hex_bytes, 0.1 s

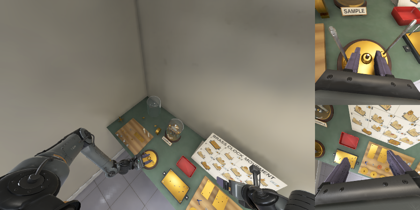R 341 620 -5, 6 97 25, 97 0 -22, 94. L -66 930 155, 75 57 34, 41 0 -91, 37. Base. Camera 967, 0 81 59, 100 0 0

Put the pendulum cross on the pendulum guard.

8008008008008008000007FD7F875480B8017FB9BB800800800
